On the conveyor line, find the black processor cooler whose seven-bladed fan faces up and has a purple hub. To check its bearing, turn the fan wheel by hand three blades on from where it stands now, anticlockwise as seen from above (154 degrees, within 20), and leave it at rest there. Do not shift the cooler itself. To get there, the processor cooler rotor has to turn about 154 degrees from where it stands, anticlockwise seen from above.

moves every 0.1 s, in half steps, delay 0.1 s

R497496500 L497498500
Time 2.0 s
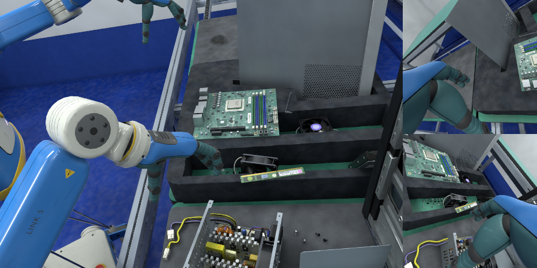C540 R478607343500600500588500547096t515488623i521606624m504606625e408597276 L462589464500600500412500453096t515512623i521394624m504394625e380569503

B505502503
B517506511
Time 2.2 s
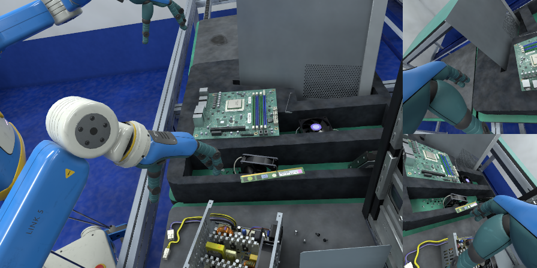C540 R478607343500600500588500547096t515488623i521606624m504606625e409597276 L462589464500600500412500453096t515512623i521394624m504394625e380569504

L499498506 B532511520
B542514525
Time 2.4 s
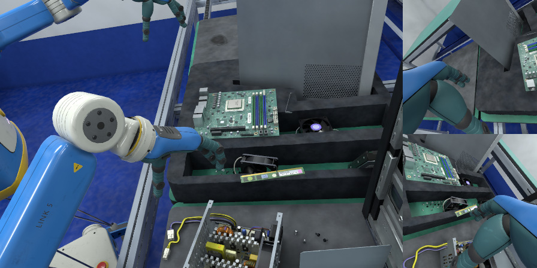C540 R483607350500600501587499549096t515488623i521606624m504606625e416597283 L464588471500600501413501451096t515512623i521394624m504394625e381569510

B543515526
R499498508 B534512521
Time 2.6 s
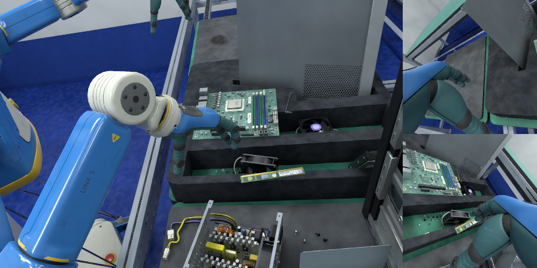C540 R492608365499600500585500553096t515488623i521606624m504606625e427597293 L469589485499600500415499447096t515512623i521394624m504394625e383570519

B518506512
hold
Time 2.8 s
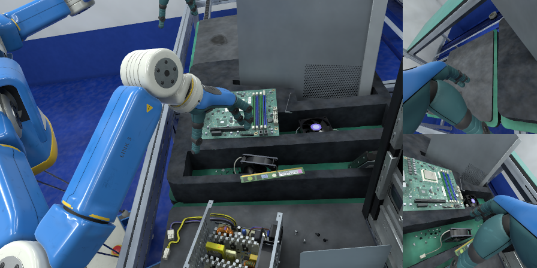C540 R496608374499600499584501554096t515488623i521606624m504606625e432597299 L470590494499600499416499445096t515512623i521394624m504394625e384569524

hold
hold
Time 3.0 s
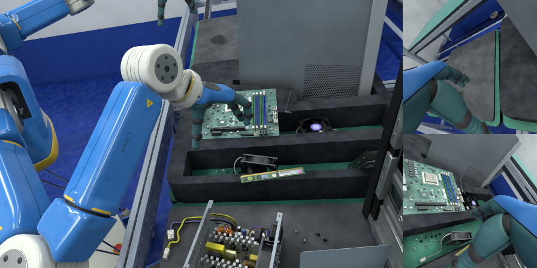C540 R494607372500600500584500554096t515488623i521606624m504606625e431597299 L468588491500600500416500445096t515512623i521394624m504394625e384569523

hold
hold
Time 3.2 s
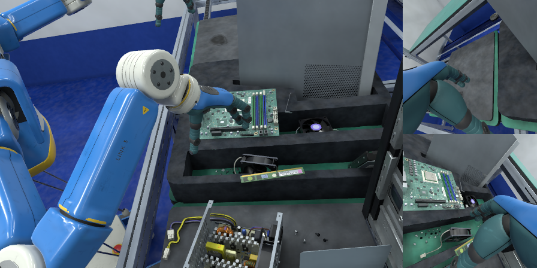C540 R495608371500600500584500554096t515488623i521606624m504606625e431597298 L469588490500600500416500446096t515512623i521394624m504394625e384569523

hold
hold
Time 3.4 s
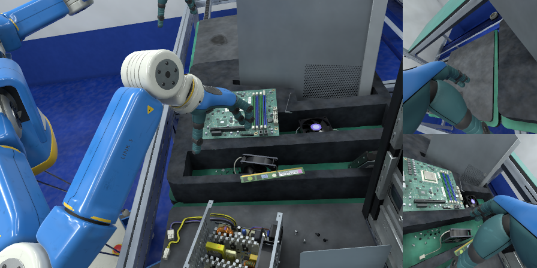C540 R495608372500600500584500554096t515488623i521606624m504606625e431597299 L470589491499600500416499445096t515512623i521394624m504394625e384569523

R494494499
hold
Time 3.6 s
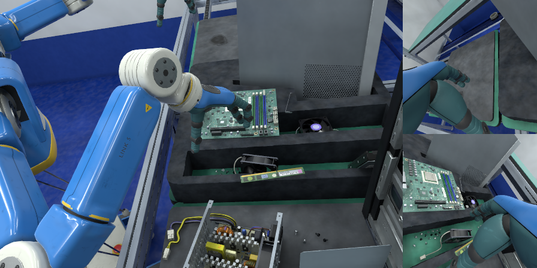C540 R495607372500600500584500554096t515488623i521606624m504606625e431597299 L469588491500600500416500445096t515512623i521394624m504394625e384569523

hold
hold
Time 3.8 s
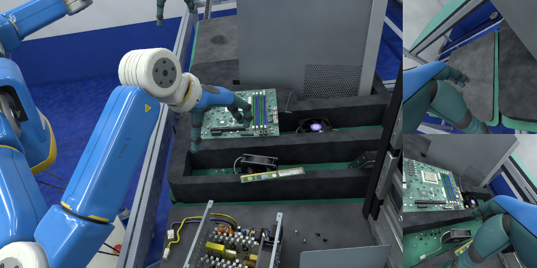C540 R495607372500600500584500554096t515488623i521606624m504606625e431597299 L469589491500600500416500445096t515512623i521394624m504394625e384569523

Rt499492497m500489500
Rt499484492m500484501
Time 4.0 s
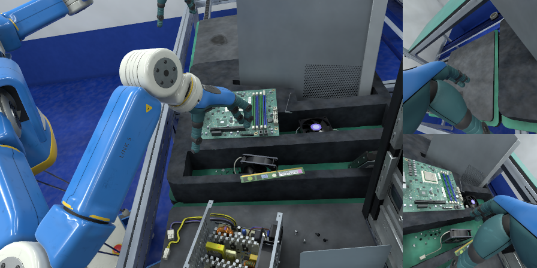C540 R495607372500600500584500554096t515487623i521606624m504604625e431597299 L469589491500600500416500445096t515512623i521394624m504394625e384569523

Rt499483492m499485501
Rt499488493m499485499
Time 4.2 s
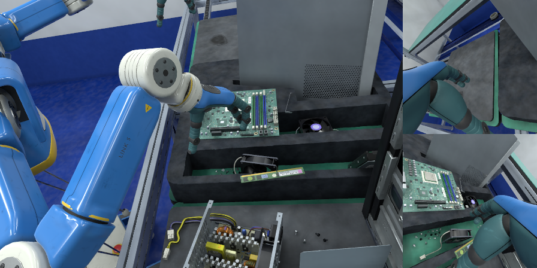C540 R495607372500600500584500554096t514475617i521606624m504593626e431597299 L469589491500600500416500445096t515512623i521394624m504394625e384569523

Rm500485499
Rm501485498
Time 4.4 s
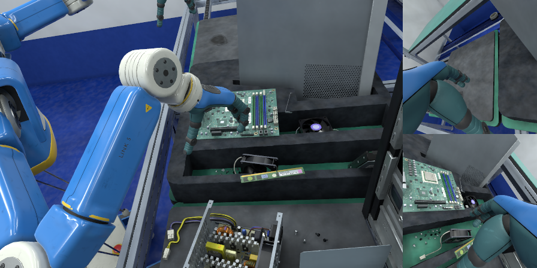C540 R495607372500600500584500554096t514470614i521606624m503584625e431597299 L469589491500600500416500445096t515512623i521394624m504394625e384569523

Rm501485497
Rm501486496
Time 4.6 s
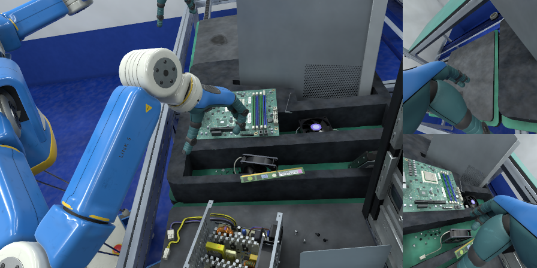C540 R495607372500600500584500554096t513469614i521606624m504575624e431597299 L469589491500600500416500445096t515512623i521394624m504394625e384569523

Rm501486495
Rm500487494
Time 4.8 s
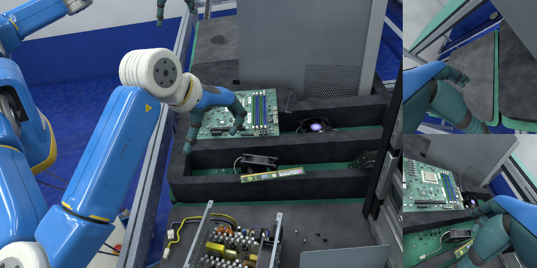C540 R495607372500600500584500554096t513469614i521606624m505566621e431597299 L469589491500600500416500445096t515512623i521394624m504394625e384569523

Rm500487493
Rm500488493
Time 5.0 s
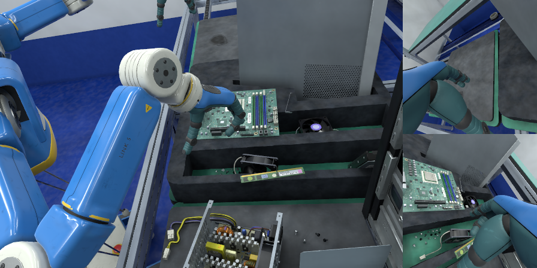C540 R495607372500600500584500554096t513470614i521606624m505558617e431597299 L469589491500600500416500445096t515512623i521394624m504394625e384569523

Rm500489492
Rm500489491
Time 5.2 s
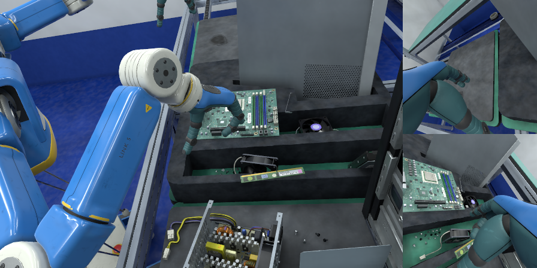C540 R495607372500600500584500554093t513470614i521606624m505551612e431597299 L469589491500600500416500445096t515512623i521394624m504394625e384569523

Rm500490491
R496494501m500491491
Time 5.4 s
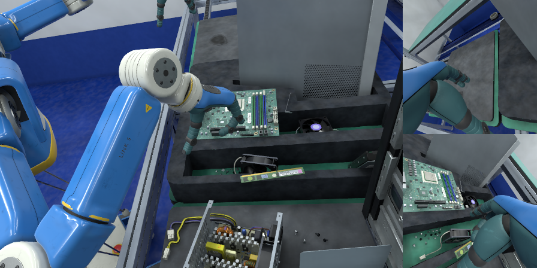C540 R495607372500600500584500554090t513469614i521606624m505544607e431597299 L469589491500600500416500445096t515512623i521394624m504394625e384569523

R494494502m500491490
Rm501492490
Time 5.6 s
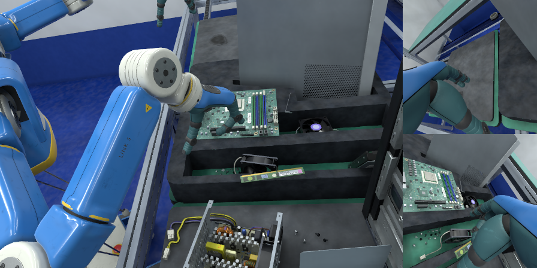C540 R495607372500600500584500554088t513469614i521606624m505539601e432597299 L469589491500600500416500445096t515512623i521394624m504394625e384569523

R496496501m501493489
Rm500494489
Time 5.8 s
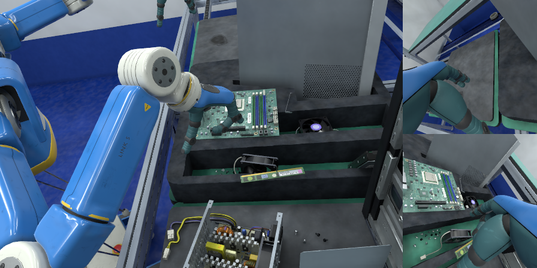C540 R494607372500600500584500554085t513469614i521606624m505534594e432597299 L469589491500600500416500445096t515512623i521394624m504394625e384569523

R497496500m500495489
R505496506498502501500m500496490
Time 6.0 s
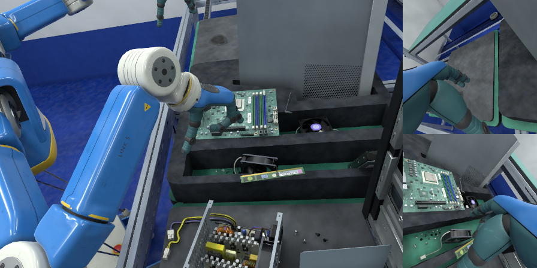C540 R494607372500600500584500554084t513469614i521606624m505530587e432597299 L469589491500600500416500445096t515512623i521394624m504394625e384569523

R523494522498506507500m500498492
R548494540494512512500m500500494
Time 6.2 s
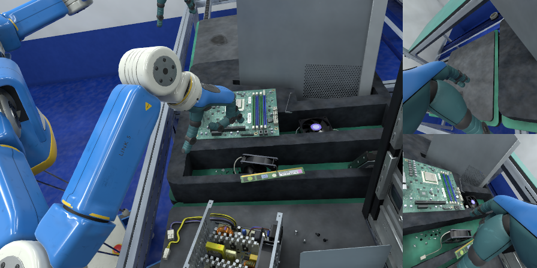C540 R496607373498600499585502553083t513469614i521606624m505529581e434595299 L469589491500600500416500445096t515512623i521394624m504394625e384569523

R568496555493516516500m500501495
R582500559492520519500m500502496e592440565
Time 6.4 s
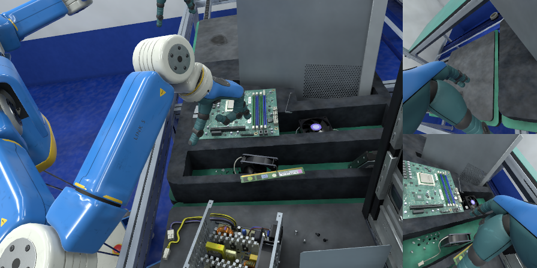C540 R502607378493600497587508549083t513469614i521606624m505529578e441587303 L469589491500600500416500445096t515512623i521394624m504394625e384569523

R589506562492520519500m500502496
R595512562492522519500m500502496
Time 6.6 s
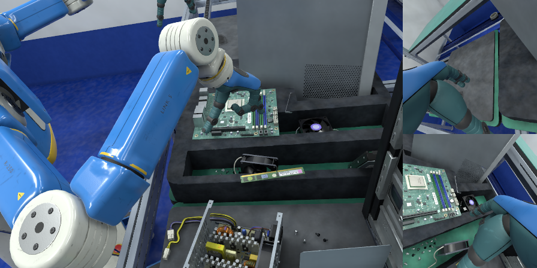C540 R510607383486599495589515543084t513469614i521606624m505530576e450584311 L469589491500600500416500445096t515512623i521394624m504394625e384569523

R597522562491522520500m500502496
R598530560492522522500m500502496
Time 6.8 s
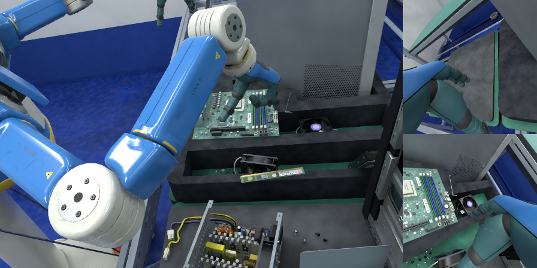C540 R519609389478597494591522536084t513469614i521606624m505532573e458585321 L469589491500600500416500445096t515512623i521394624m504394625e384569523

R592538556491520520500m500503497
R583540548491520518500m500503497
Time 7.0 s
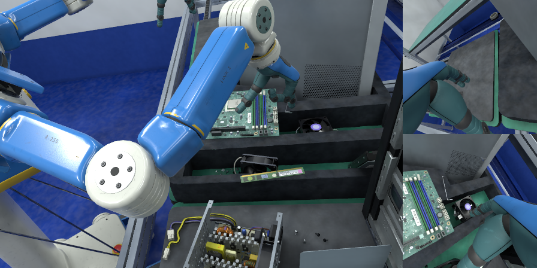C540 R528613394470595493591530529085t513469614i521606624m505533571e465586333 L469589491500600500416500445096t515512623i521394624m504394625e384569523

R570536538491516515500m500503497
R551528528496512511500m500503497
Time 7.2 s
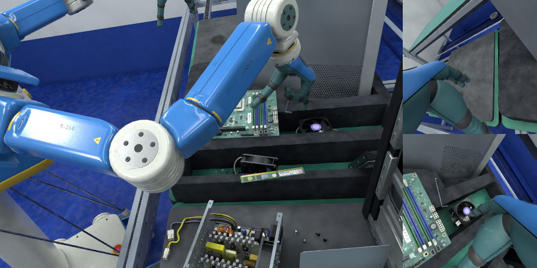C540 R535616398465593492590536522086t513469614i521606624m505535569e469586343 L469589491500600500416500445096t515512623i521394624m504394625e384569523

R530518517497508505500m500503497
R509508508498504501500m500503497
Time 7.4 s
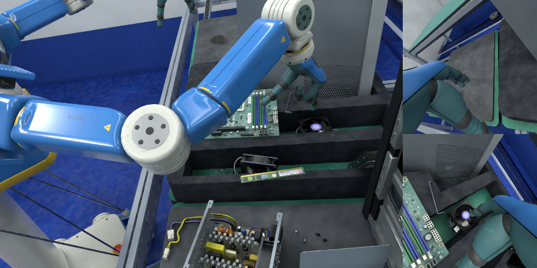C540 R538619400462592492590539519087t513469614i521606624m505537567e471585349 L469589491500600500416500445096t515512623i521394624m504394625e384569523

Rm500503497
hold
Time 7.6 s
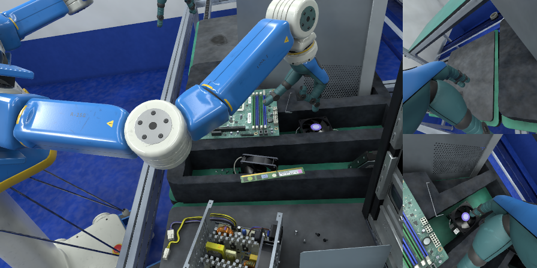C540 R538619400461592492590539519088t513469614i521606624m505539565e471585350 L469589491500600500416500445096t515512623i521394624m504394625e384569523

hold
R493512513
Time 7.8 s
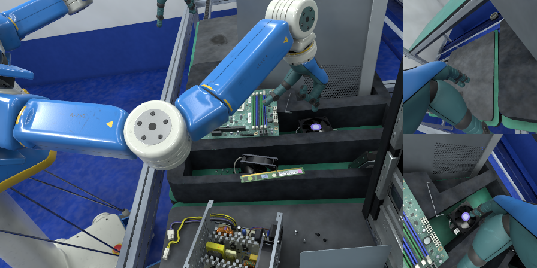C540 R538619400462592492590539519088t513469614i521606624m505540564e471585350 L469589491500600500416500445096t515512623i521394624m504394625e384569523

R489530524
R487544526
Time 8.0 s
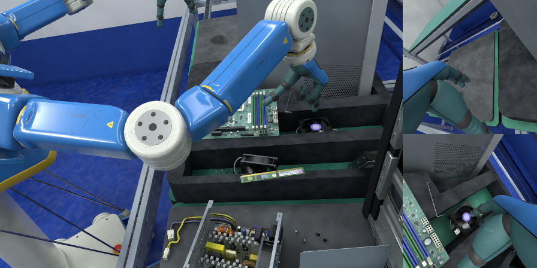C540 R538622402462592492590539519088t513469614i521606624m505540564e471587350 L469589491500600500416500445096t515512623i521394624m504394625e384569523

R491542518
R495538509
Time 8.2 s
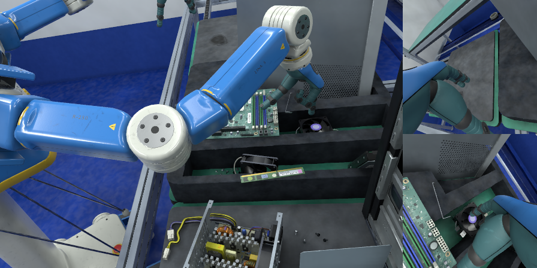C540 R537626403462592492590539519088t513469614i521606624m505540564e470589351 L469589491500600500416500445096t515512623i521394624m504394625e384569523

R495528504
R497520500
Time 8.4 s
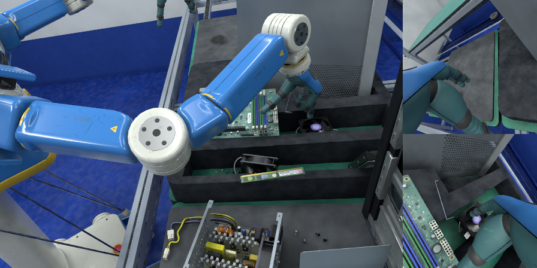C540 R537629404462592492590539519088t513469614i521606624m505540564e470591351 L469589491500600500416500445096t515512623i521394624m504394625e384569523

R496512501
R493506498
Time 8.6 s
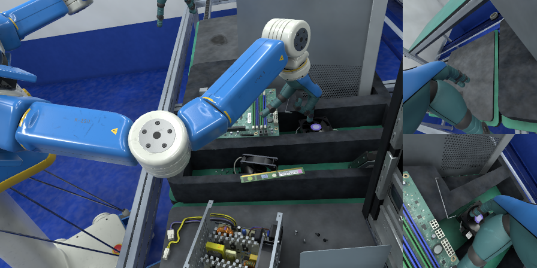C540 R537631404462592492590539519088t513469614i521606624m505540564e470592351 L469589491500600500416500445096t515512623i521394624m504394625e384569523

R489500496
R487496490
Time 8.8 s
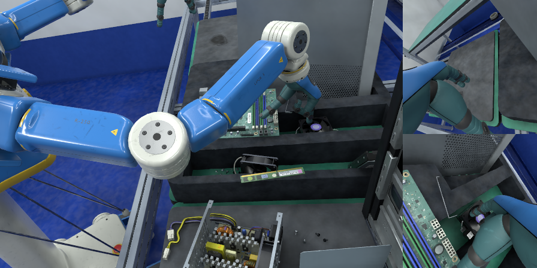C540 R536632404462592492590539519088t513469614i521606624m505540564e469592350 L469589491500600500416500445096t515512623i521394624m504394625e384569523

R484496487
R485496484
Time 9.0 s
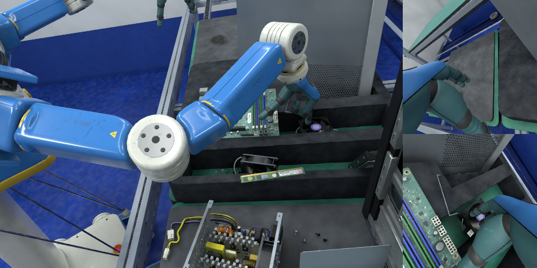C540 R535632402462592492590539519088t513469614i521606624m505540564e469592348 L469589491500600500416500445096t515512623i521394624m504394625e384569523

R485496481
R491496476
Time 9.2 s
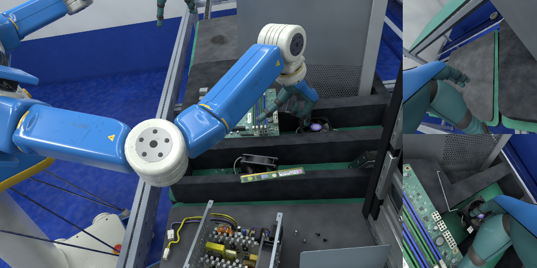C540 R534632401462592492590539519088t513469614i521606624m505540564e468593346 L469589491500600500416500445096t515512623i521394624m504394625e384569523

R496496473
R503496472
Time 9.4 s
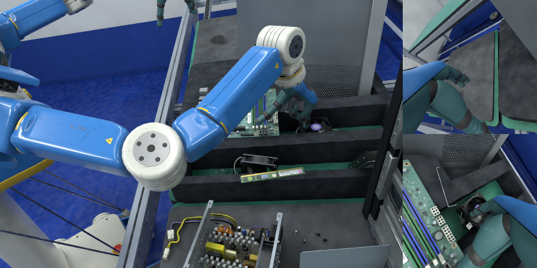C540 R534632398462592492590539519088t513469614i521606624m505540564e468593344 L469589491500600500416500445096t515512623i521394624m504394625e384569523

R507496474
R512496477
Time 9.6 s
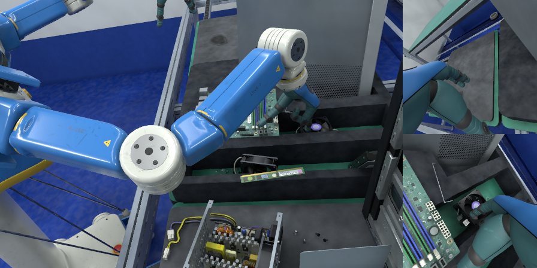C540 R535632396462592492590539519088t513469614i521606624m505540564e467592343 L469589491500600500416500445096t515512623i521394624m504394625e384569523

R513496481
R515496487
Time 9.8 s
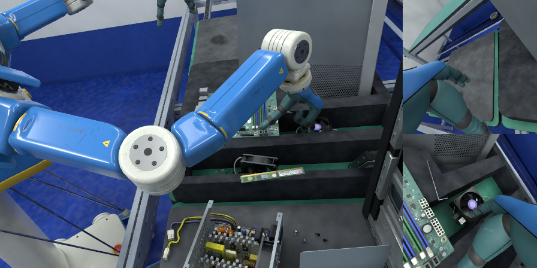C540 R536632394462592492590539519088t513469614i521606624m505540564e467592343 L469589491500600500416500445096t515512623i521394624m504394625e384569523

R515496493
R513496497
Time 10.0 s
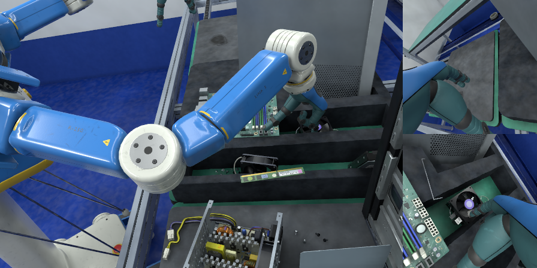C540 R538632393462592492590539519088t513469614i521606624m505540564e468592344 L469589491500600500416500445096t515512623i521394624m504394625e384569523

R510496500
R506496501
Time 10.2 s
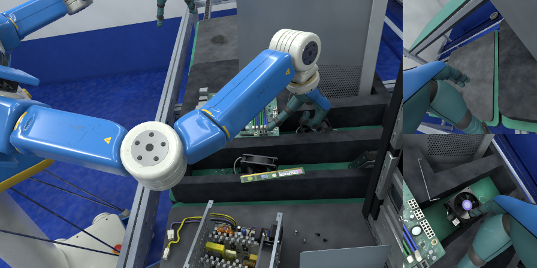C540 R539632393462592492590539519088t513469614i521606624m505540564e468591345 L469589491500600500416500445096t515512623i521394624m504394625e384569523

hold
hold
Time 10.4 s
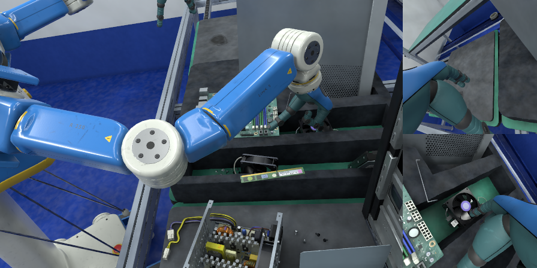C540 R540632393462592492590539519088t513469614i521606624m505540564e468591345 L469589491500600500416500445096t515512623i521394624m504394625e384569523

R497496500
hold
R497492500
R497486500
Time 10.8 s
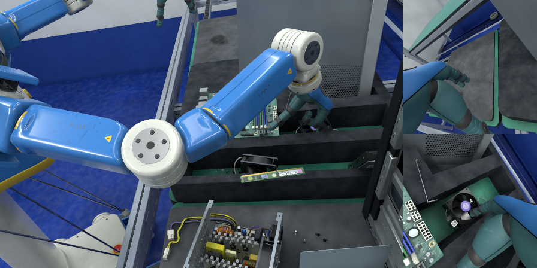C540 R540632393462592492590539519088t513469614i521606624m505540564e468591345 L469589491500600500416500445096t515512623i521394624m504394625e384569523

R496468501
R496446501
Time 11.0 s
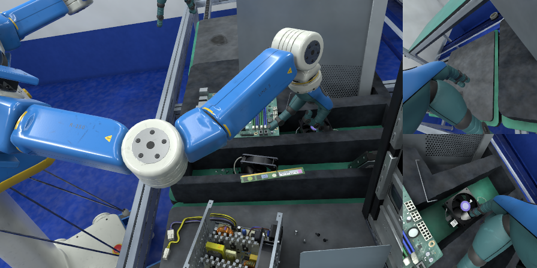C540 R540631393462592492590539519088t513469614i521606624m505540564e469590345 L469589491500600500416500445096t515512623i521394624m504394625e384569523

R486422499
R472400494
